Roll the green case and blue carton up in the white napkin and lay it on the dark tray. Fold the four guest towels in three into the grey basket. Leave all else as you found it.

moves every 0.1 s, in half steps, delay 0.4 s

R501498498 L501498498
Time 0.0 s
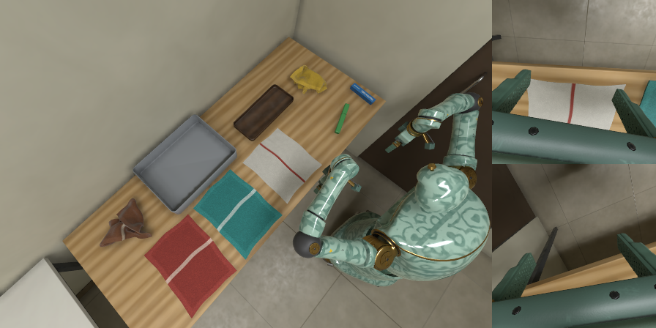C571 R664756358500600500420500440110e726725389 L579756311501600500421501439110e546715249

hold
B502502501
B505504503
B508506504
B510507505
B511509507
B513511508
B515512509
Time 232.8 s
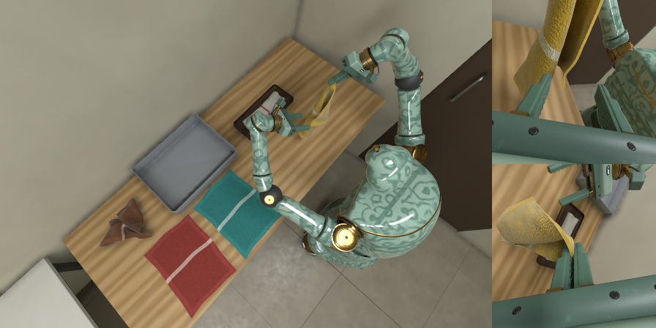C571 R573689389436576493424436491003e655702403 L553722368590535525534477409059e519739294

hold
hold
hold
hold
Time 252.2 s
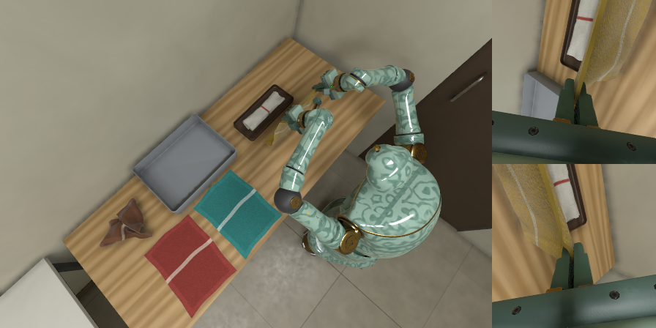C571 R570726410451578539446438556003e657716412 L534726372458578547559562449003e529702283

R533538469489500488500 L531538468489500488500
R533538469487500487500 L531538468487500487500
R533536469487500487500 L532538466485500487500
R534538467488500486500e499518508 L534538467487500487500
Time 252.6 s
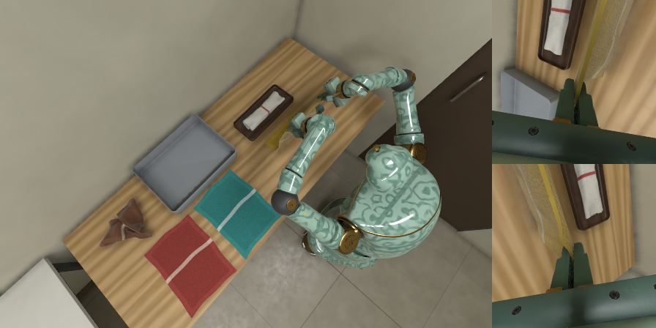C571 R577734403458585532441448561003e659717413 L540735366466585540564552443003e527704282

R534538467488500486500 L532536466487500487500
R533538469486500485500 L531538468486500485500
R533536469486500485500 L531536468486500485500
R533536469488500486500 L534536467487500487500
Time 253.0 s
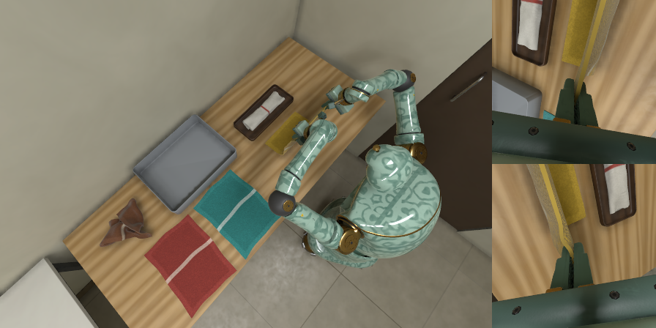C571 R583743397466591525437458565003e661720415 L547743359473591532568542439003e525707282

R533538469488500486500 L534538467487500487500
R534538467486498485500 L534538467486500485500
R534538467486498485500 L532538466484500484500
R531536468486500485500 L530536468486502485500
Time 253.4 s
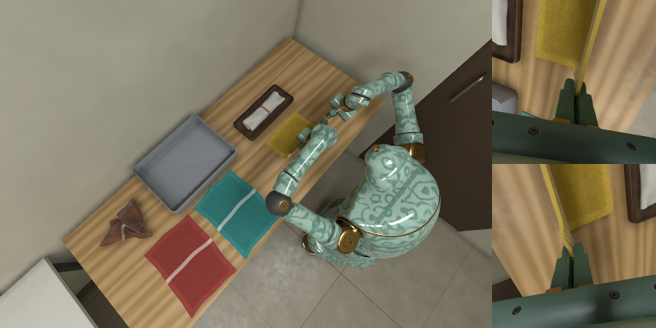C571 R590751390475595516433471568003e662724416 L554751353482595524571529436003e523711282

R527528475489500488500 L525528475489500488500
R518518483492500491500 L518518483492500491500
R511508491 L510508489
L504502495
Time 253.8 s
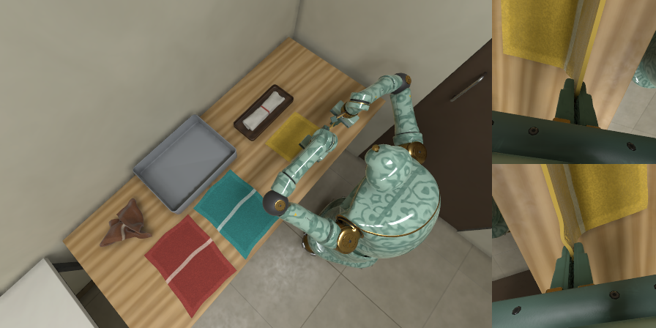C571 R597759384485599507430484569003e662729418 L561759346492599515573516434003e520716283

R503500499498500499500
L500498500498500499500
hold
hold
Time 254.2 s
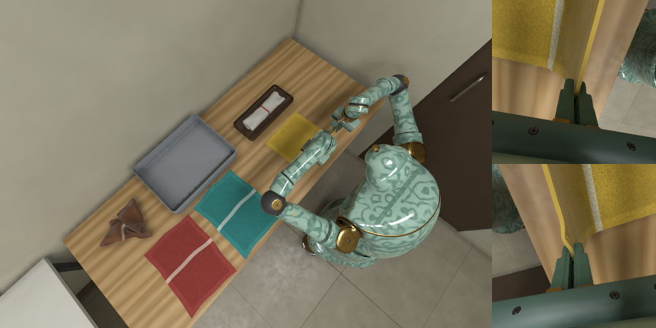C571 R601764380491600502429492570003e662732418 L565764342498600509574507433003e519719284

R501506498499500496500 L501510496496500499500
R501514498496500492500 L504522495493500496500
R500524500493500489500 L504532495490500492500
R499526502490500486500 L504534495487500489500
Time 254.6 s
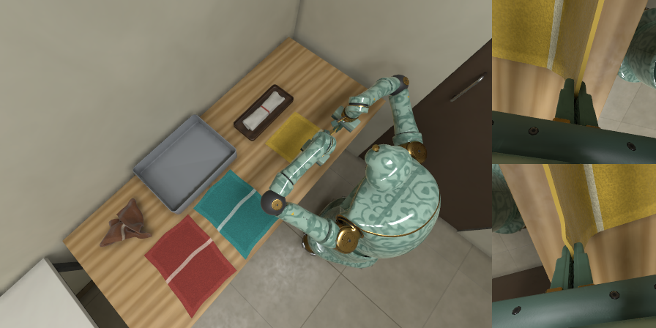C571 R601764380491600501429493570003e662732418 L565764342499600509574507433003e519719284

R497526503489500484500 L501532498485500487500
R494522506485500482500 L497526501485500482500
R487518513483500482500 L489520509483500480500
R481518519482500479500 L482516515480500479500
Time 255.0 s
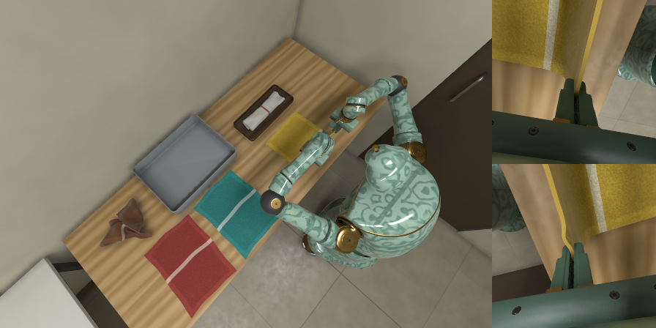C571 R600767380495600498429498570003e661733419 L565768342501600504574502432003e518722285

R479518520482498479500 L479516518479502480500
R480518521483498482500 L479514518483502482500
R481518519485500482500 L482514515483500482500
R481518519485500482500 L482516515484500484500
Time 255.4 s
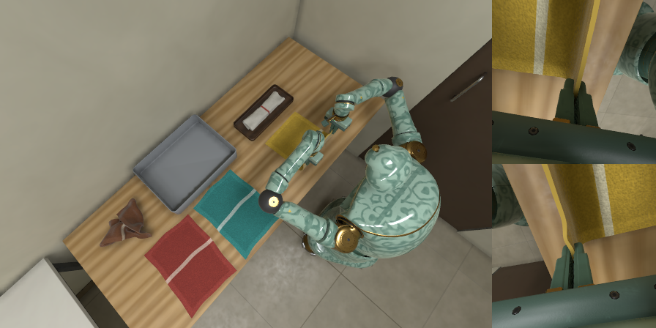C571 R599772381508599487430514570003e658736419 L564774342513599493573486433003e517728287

R481520519487500483500 L482516515484500484500
R484522518486500485500 L484516516484500484500
R484522516486500485500 L485518514484500484500
R484524516486500485500 L486520512486500485500
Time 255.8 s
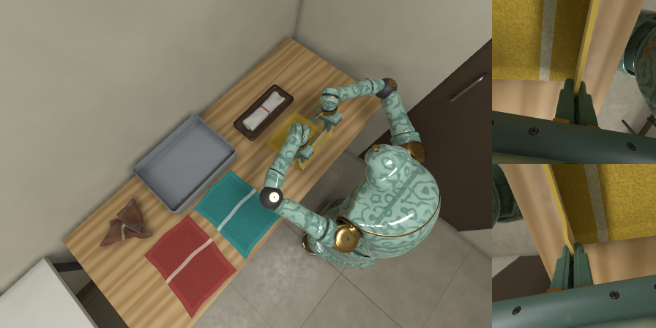C571 R594776386521594474433533566003e652737417 L560777346527594480569467436003e519731291

R484526516486498485500 L486520512486500485500
R485526514488498486500 L488520511487500487500
R490520511491500489500 L491516508489500490500
R494514506494500492500 L494510504492500493500
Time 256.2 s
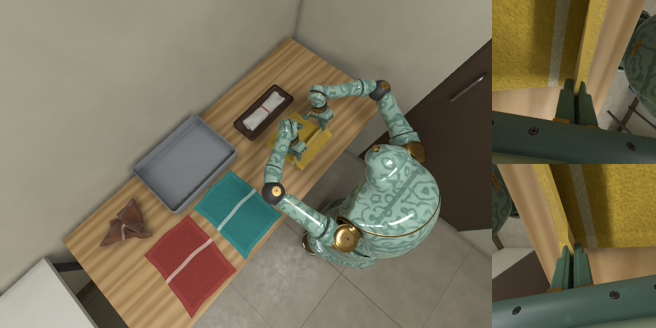C571 R590780390532588464437548561003e644738415 L556781350537587469564452440003e521733297

L497504501
hold
hold
hold
